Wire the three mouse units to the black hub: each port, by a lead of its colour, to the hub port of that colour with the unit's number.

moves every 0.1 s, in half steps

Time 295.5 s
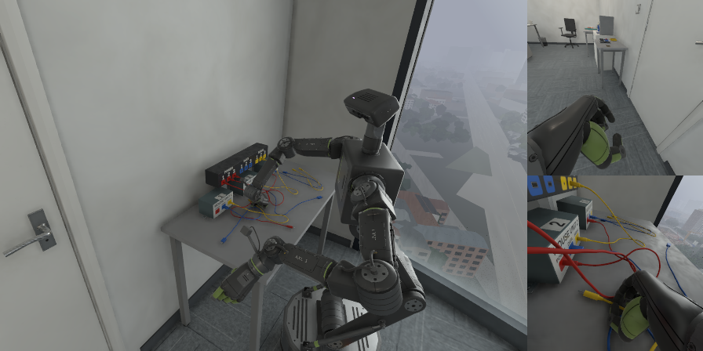C527 R498717570473591531576500565000t518539606i519552607m506544571r490540563l479539557e536627574 L476675393443577529546500589012t517472606i518434608m507456574r490459566l479461560e570619354

Rm500500497l500500498
Rm500500497r500500497l500500498
Rm500500497l500500498
Rm500500497r500500497l500501498
Rm500500497r500501497l500501498
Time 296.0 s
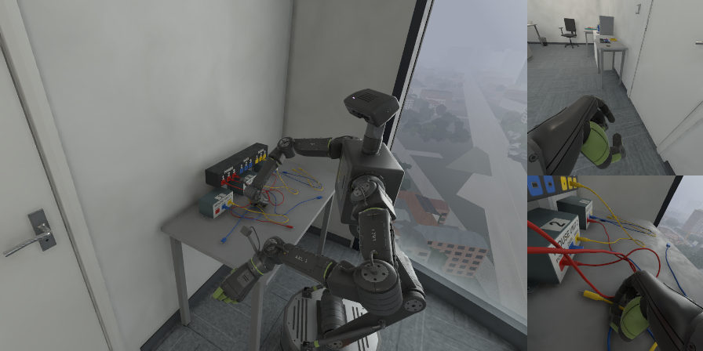C527 R498717570473591531576500565000t518539606i519552607m507544566r490540559l479540553e536627574 L476675393443577529546500589012t517472606i518434608m507456574r490459566l479461560e570619354

R504506499m500500497l500501498
R508504497m500501498l500501498
R515500494m500501498r499501499
R523494491
R527488490r499502499
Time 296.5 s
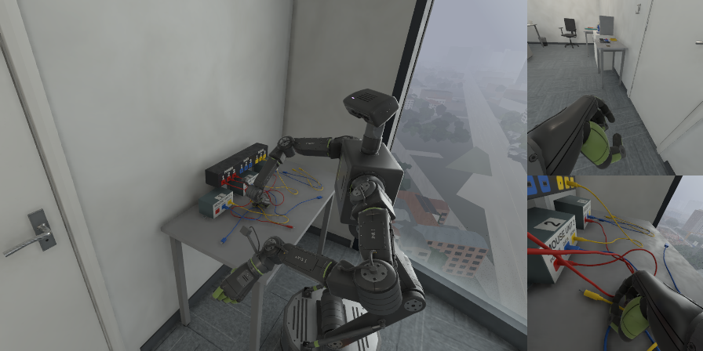C527 R501716569473591531576500565000t518539606i519552608m507545563r490541556l478542551e536627576 L476676393443577529546500589012t517472606i518434608m507456574r490459566l479461560e571619354

R529480490
R525474490t500505498i501495498
R519478493t500503498i501497498m500500501
R514484496m500500502r500500501l501500501
R508490497t500503498i501496498r500500502
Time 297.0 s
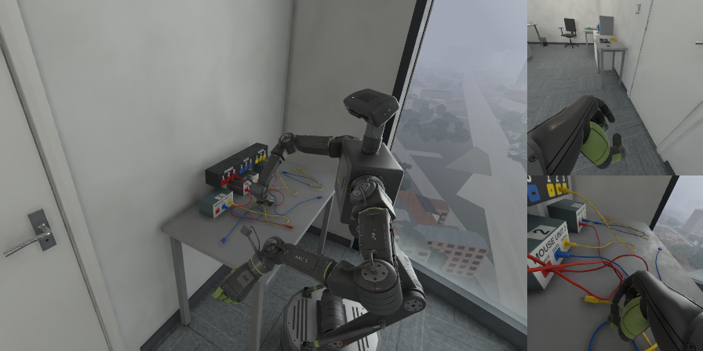C527 R506711567473591531576500565000t518538606i519552608m507545564r490543556l478542551e537623579 L476675393443577529546500589012t517472606i518434608m507456574r490459566l479461560e571619354

Rm500500502l501499502
hold
hold
Rr500499501
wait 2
R504500501500496500500
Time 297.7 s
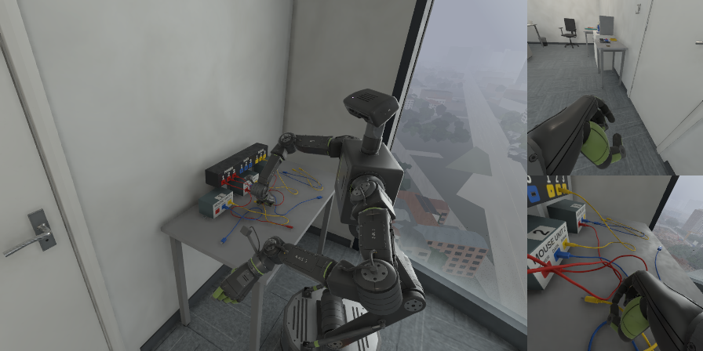C527 R506711567473591531576500565000t518538606i520552608m507545565r490542559l479541553e537623579 L476675393443577529546500589012t517472606i518434608m507456574r490459566l479461560e571619354

R506502499500492500500
R512504496500486500500
R517504494500480502500
R528504486500474502500
R540502482500472500500
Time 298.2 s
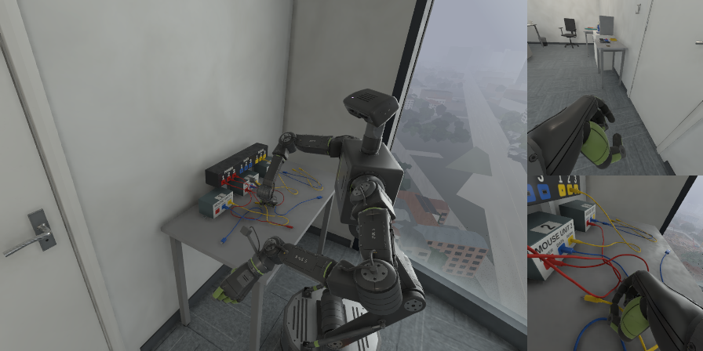C527 R510712565468591526565500576000t518538606i520552608m507545565r490541559l479541553e538622580 L476676393443577529546500589012t517472606i518434608m507456574r490459566l479461560e571619354

R546502480500474500500
R546506480500478500500
R536512483500486500500
R525516489500490500500
R513514494
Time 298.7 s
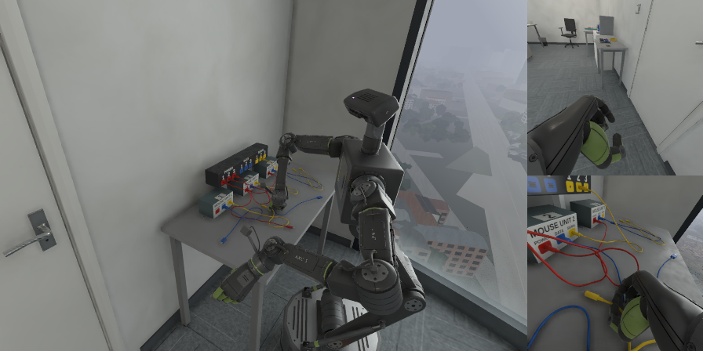C527 R520715560464591520550500587000t518538606i520552608m507545565r490541559l479541553e538624580 L476675393443577529546500589012t517472606i518434608m507456574r490459566l479461560e571619354

R508508499500498500500
R504504501
R504500501
hold
hold
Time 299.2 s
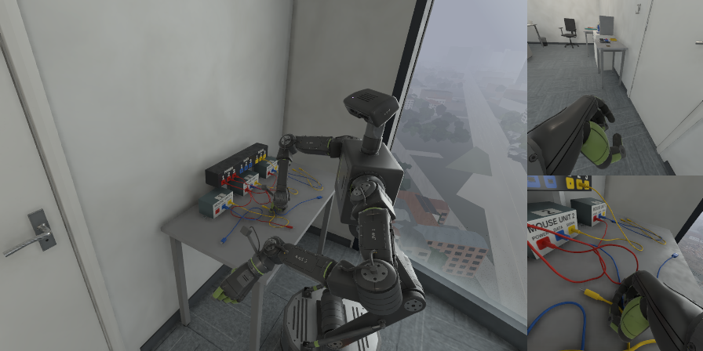C527 R521716560464591520549500587000t518538606i520552608m507545565r490541559l479541553e538625580 L476675393443577529546500589012t517472606i518434608m507456574r490459566l479461560e570619354

hold
Ri500497498m500499501
Rt499500499i499502499m500499503r500500502l501500502
Rt499494501i498509500m500499507r500500504l500499504
Rt499491501i498512500r500499504l500499503
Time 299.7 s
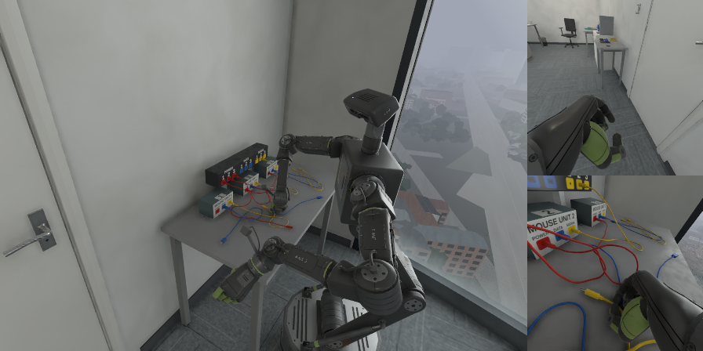C527 R520716560464591520549500587000t518537606i519555608m507543568r490541561l479540555e538625580 L476676393443577529546500589012t517472606i518434608m507456574r490459566l479461560e570619354

Ri499510500m500500505r500500502
Rt500495500r500500502l500500502
Rm500500502r500500502
hold
Rr500500502l500500501
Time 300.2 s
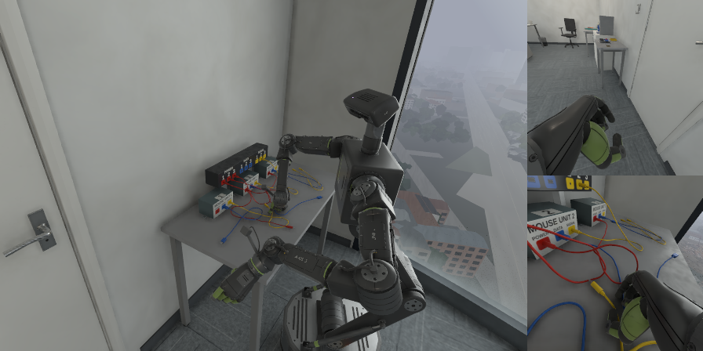C527 R520716560464591520549500587010t518529607i518565608m507543574r490541564l478540558e538625580 L476676393443577529546500589012t517472606i518434608m507456574r490459566l479461560e571619354

Rr500499501
Rr500499501
Rl501500501
hold
R502496500t500497500i500503500
R504488499
R504476499e496480499
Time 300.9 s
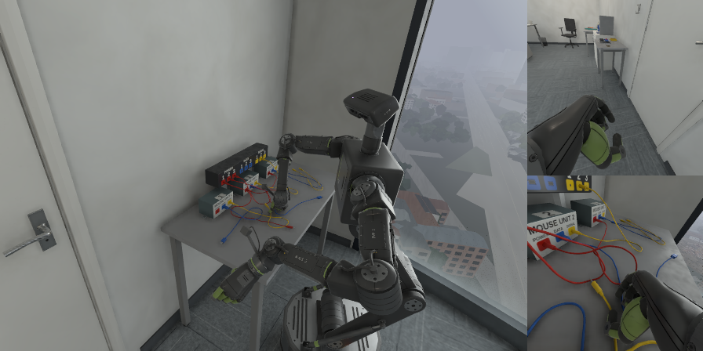C527 R521714559464591520549500587014t518527607i518567608m507543574r490540566l479540560e538624580 L476676393443577529546500589012t517472606i518434608m507456574r490459566l479461560e571619354

R508462499e499470506
R510454497
R508462497
R506476499
hold
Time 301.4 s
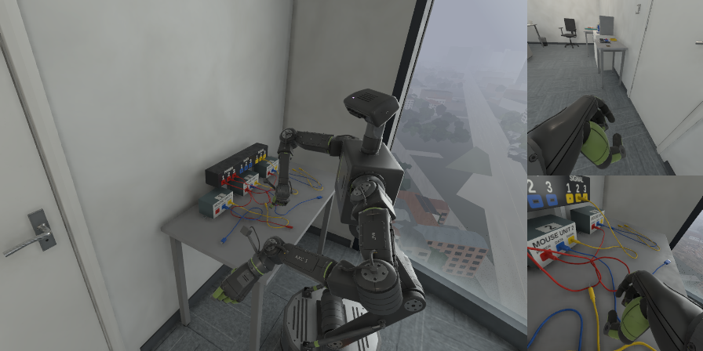C527 R522706559464591520549500587014t518526607i518568608m507543574r490540566l479540560e538618582 L476675393443577529546500589012t517472606i518434608m507456574r490459566l479461560e571619354

R500496502
hold
hold
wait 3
R502492502t500501499i500499499
R502482502t500504499i500496499m500500499r500500499l500500499
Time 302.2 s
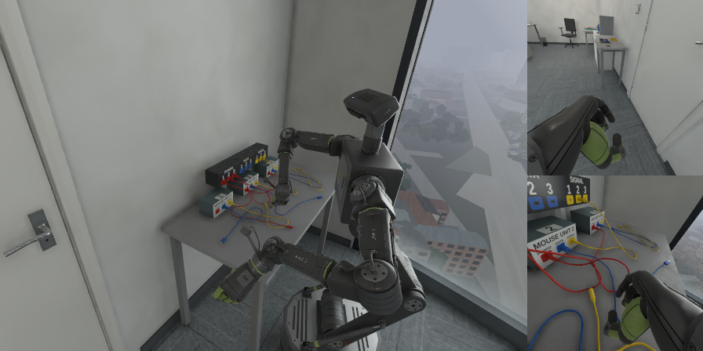C527 R522705559464591520549500587014t518527606i518567607m507543574r490540566l479540560e538617582 L476676393443577529546500589012t517472606i518434608m507456574r490459566l479461560e570619354

R502466502t500502499i500498499m499500500r500501500l500499500
R505456503t500505499i500496499m500500498r500501498l500500498
R503458504t500499501i500501501m500500501r500500501l500500501
R502468502t500502500i500497500m500500499r500500499l500500499
Rt500498501i500501501m500500501r500500501l500500501
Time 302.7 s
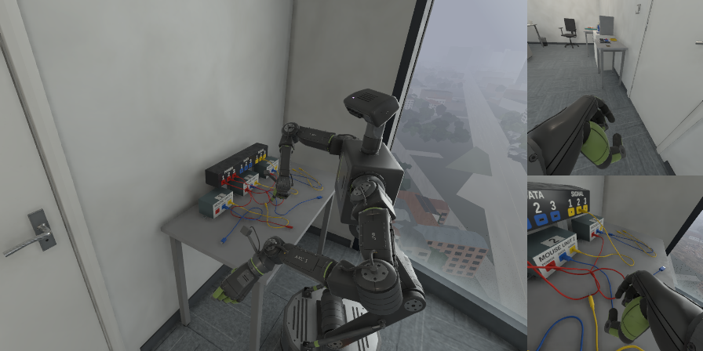C527 R522695559464591520549500587009t518530606i518564607m506543573r490540565l479539559e540611585 L476675393443577529546500589012t517472606i518434608m507456574r490459566l479461560e571619354

hold
R502498502r500500501
hold
B500501499
B501503491
B502507476
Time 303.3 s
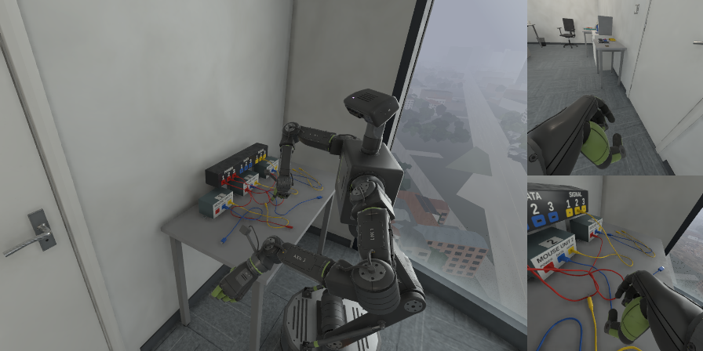C527 R524695560464591521551500586011t518528607i518565608m506543574r490540566l478539559e541611585 L474675395444577530547500588012t517472606i518434608m507456574r490459566l479461560e569619354

B503513460
B504517447
B505520437
B506521432
B506521433
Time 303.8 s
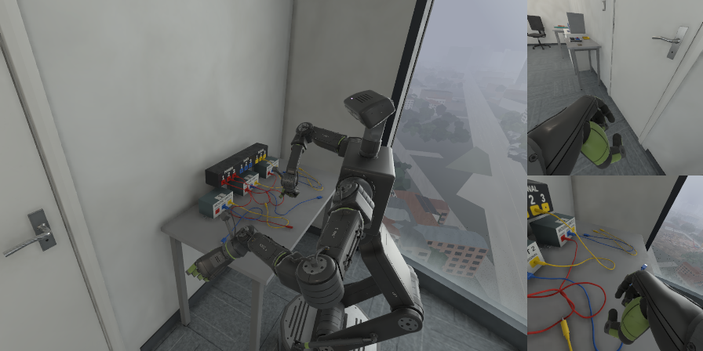C527 R538695567470591528569500573011t518528607i518565608m506543574r490540566l478539559e559611588 L453676417452577542566500575012t517472606i518434608m507456574r490459566l479461560e539619356

B505520439
B504517448
B503512461
B502507477
hold
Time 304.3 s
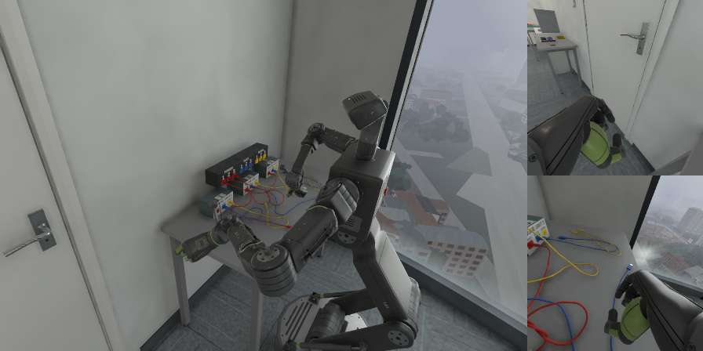C527 R549695570475591532579500562011t518528607i518565608m506543574r490540566l478539559e575611587 L442676434459577548576500565012t517472606i518434608m507456574r490459566l479461560e515619362

hold
hold
hold
hold
hold
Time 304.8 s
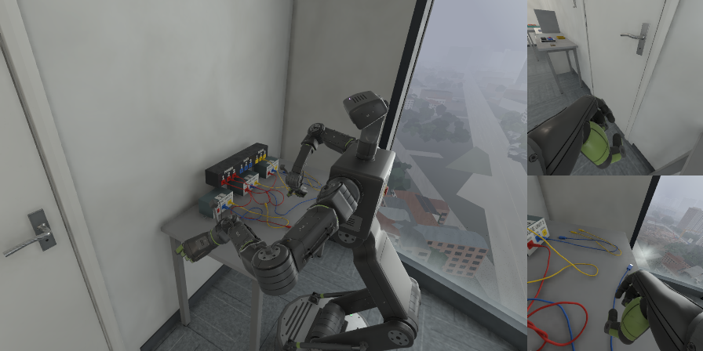C527 R548695570474591532579500562011t518528607i518565608m506543574r490540566l478539559e574611587 L442676434458577548576500565012t517472606i518434608m507456574r490459566l479461560e515619362

hold
hold
R490494499500504500500
R473490498500510500500
R449482495500518500500
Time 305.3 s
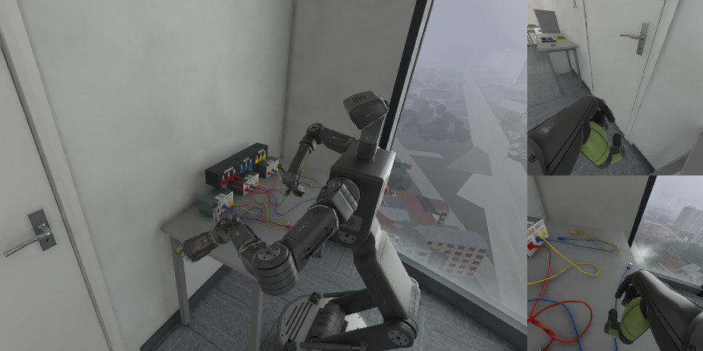C527 R544694570476591534582500557011t518528607i518565608m506543574r490540566l478539559e573611586 L442675434458577548576500565012t517472606i518434608m507456574r490459566l479461560e515619362

R428474494500526500500
R412470492500532500500
R404468491500534500500
R402468491498536502500e435488440
R406474493500534502500e434490430
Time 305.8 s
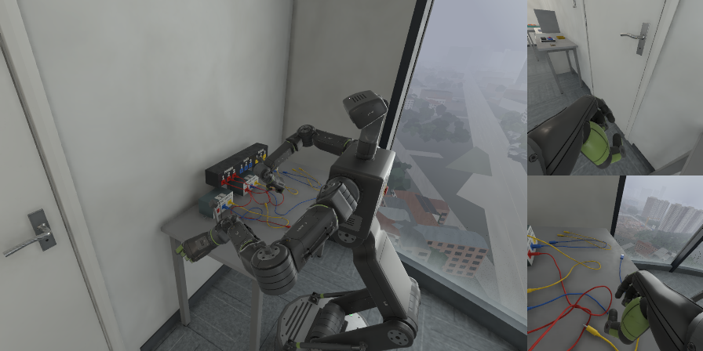C527 R519686566488591539596500529011t518528607i518565608m506543574r490540566l478539559e558610574 L442675434458577548576500565012t517472606i518434608m507456574r490459566l479461560e515618362

R425502494500526502500
R449536497500518502500
R476556501500510502500
R494566503
R502566502
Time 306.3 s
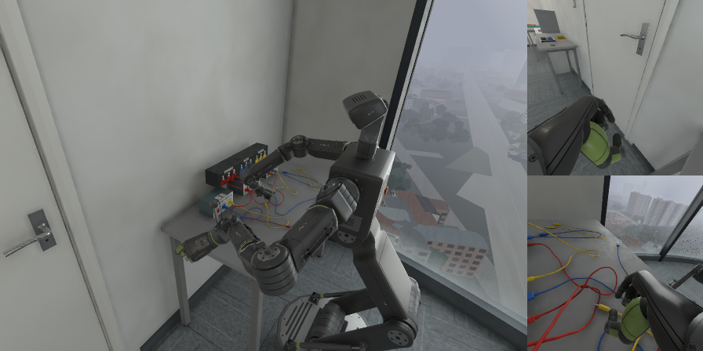C527 R509698565493591540598500517011t518528607i518565608m506543574r490540566l478539559e549620561 L442675434458577548576500565012t517472606i518434608m507456574r490459566l479461560e515619362

R504558501
R504542499
R504526499
R502510502
hold
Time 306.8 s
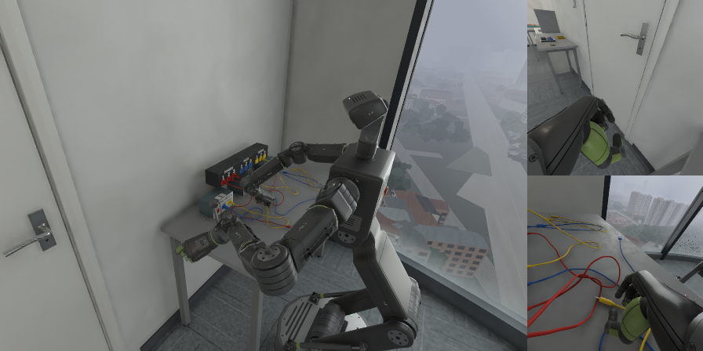C527 R509707565492591540598500518011t518528607i518565608m506543574r490540566l478539559e549627558 L442675434458577548576500565012t517472606i518434608m507456574r490459566l479461560e515619362

hold
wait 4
R507504507t500502499i500498499
R510512515t500505498i500496498m500500498r500500498l501500498
R515524524500498500500t500502499i500498499m499500500r500499500l501500500
R518532530500496500500t500500501i500501501m500500501r500500501
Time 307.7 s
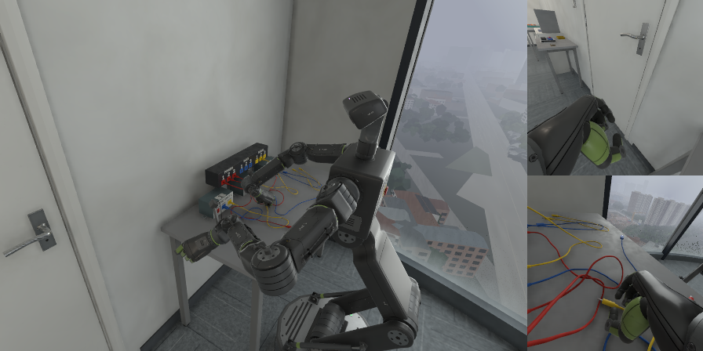C527 R511710568492591540598500518006t518532605i518562606m506543573r490540565l479539558e550628559 L442676434458577548576500565012t517472606i518434608m507456574r490459566l479461560e515619362

R515534522t500498501r500500501l500500501
R507530509
R504520501
R502512500
R502506500
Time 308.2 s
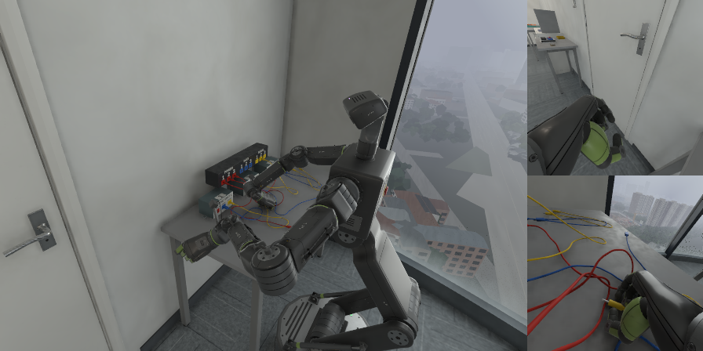C527 R512716571492591540598500519009t518530606i518565607m506543574r490540566l479539559e551632559 L442675434458577548576500565012t517472606i518434608m507456574r490459566l479461560e515619362

hold
hold
R502506500t499500501
Rt499504501i500495501
Ri500496501
Ri500495501
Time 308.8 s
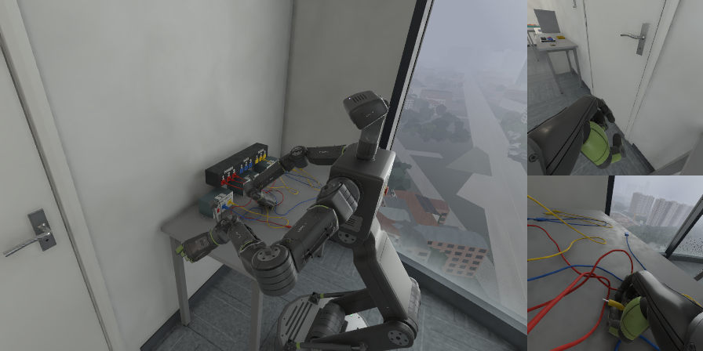C527 R512716571492591540598500520005t518532606i518562608m506543574r490540566l479539559e551633558 L442675434458577548576500565012t517472606i518434608m507456574r490459566l479461560e515619362

Rt499502500i500495500
Ri500495500
Rt499502500i500495500
R502504500t500497501i501495501
Rt500499500i500499500
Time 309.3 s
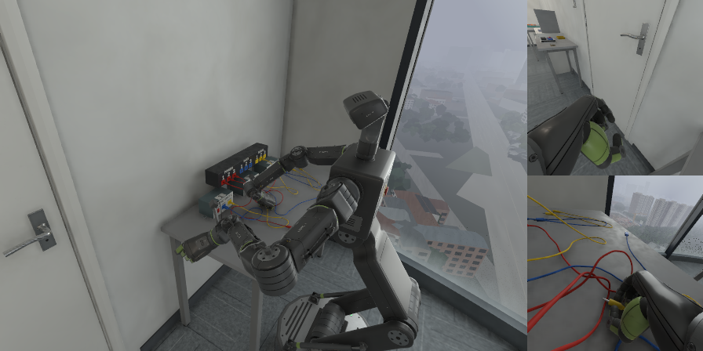C527 R512716571492591540598500519001t518534606i518557608m507543574r490540566l479539559e551633558 L442675434458577548576500565012t517472606i518434608m507456574r490459566l479461560e515619362

R502506500500500502500t500504499i501496498m500500498r500500498l500500499
Rt500509497i501494496m500500497r500500497l500500497
Rt500509496i501492496m500500497l501500497
Rm500500497r500500497
Rm500500497r500500497l501501498
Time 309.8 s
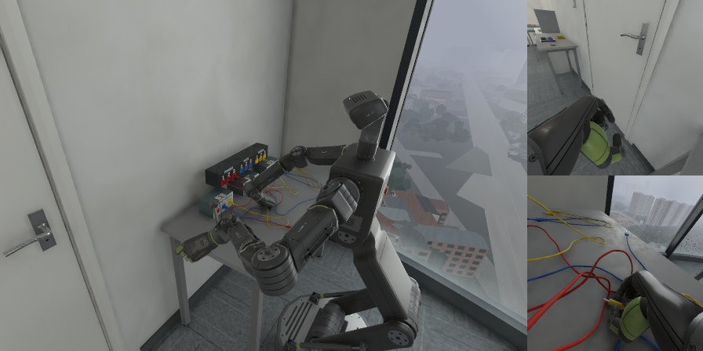C527 R512717572492591541598500519000t518536605i519556607m507543571r490540562l479539556e551633558 L442675434458577548576500565012t517472606i518434608m507456574r490459566l479461560e515619362

Rm500500497l500500498
R502502500m500500497r500500497l500500498
R502498500m500500497l500500498
R504492499t501508497m500500497r500501497l500501498
R508474501502500500500
R512452502504500501500t500505498i501495498m500500497r500501498l500501498
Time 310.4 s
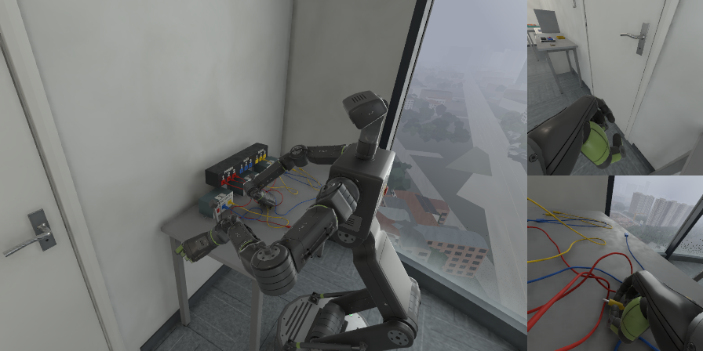C527 R513714572492591541598500520000t518536605i519556607m507543566r490541558l479540553e551631560 L442676434458577548576500565012t517472606i518434608m507456574r490459566l479461560e515619362

R527430504510500503500t500503499i500496499m500501498r499501498
R539416507516500502500r499501499l500501499
R546410508521500503500i501496498r499502500
R546408508521502503500t501505498i501495497r500502500 L502498500
R546408508518502501500t501506497i501494496m500501499r500501499
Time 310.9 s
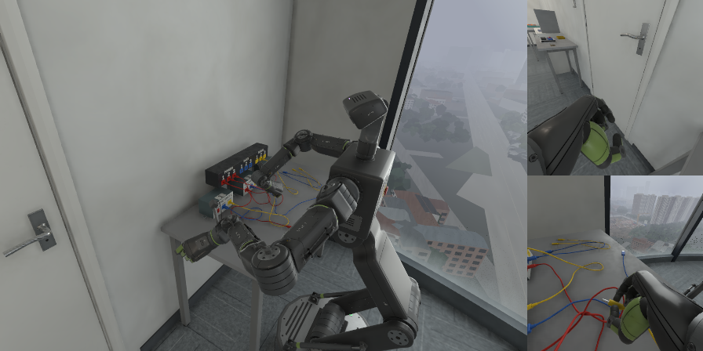C527 R522692574489583554598501520000t517535606i519556608m507544564r490543557l478542552e556614571 L442675434458577548576500565012t517472606i518434608m507456574r490459566l479461560e515619362

R544410508518500501500t501507497
R546410508521500503500t501508496i502493496e520430513
R546410508521502503500i502492496e514414498
R544410510521500503500e517412494
R545410516518496501500t501508496e528424500
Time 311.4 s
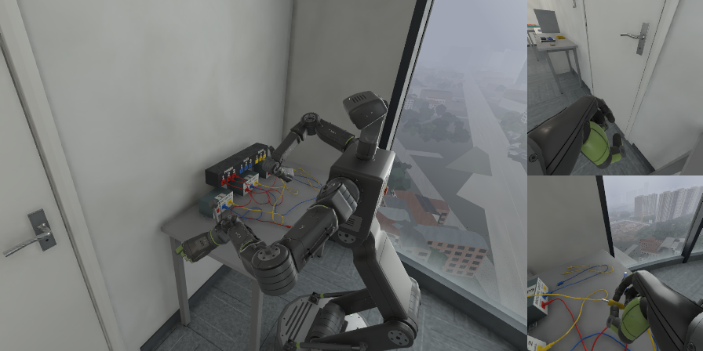C527 R534667577485572568598501521000t518536606i520556608m507545563r490543556l478542551e562593575 L442676434458577548576500565012t517472606i518434608m507456574r490459566l479461560e515619362

R542414528516490502500l500500499
R536422543512484502500
R524442557508476501500t501507496i500493496
R511466567502470500500t500505498i499496498
R499490569496466499500t500504498
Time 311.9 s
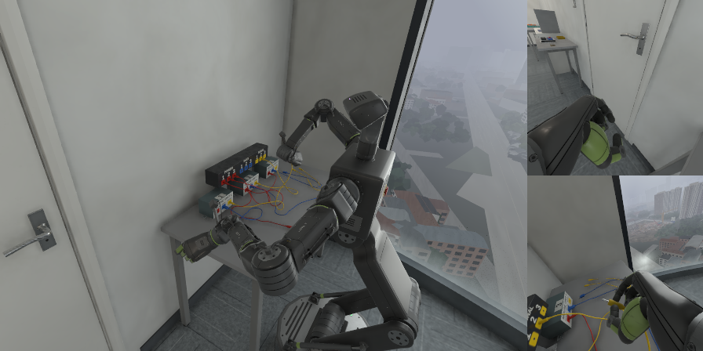C527 R540650590471565570592500539000t518536606i519556608m507545563r490543556l478542550e578579581 L442675434458577548576500565012t517472606i518434608m507456574r490459566l479461560e515619362

R493506566492466497500l501500501e563504534
R487518564491466495500t501505498i501495498e557514532
R483524565491466493500t501506497i501494497e555524533
R482526563489466491500t501507497e557538534
R480528561489468491500t501508496i501493496e560550536
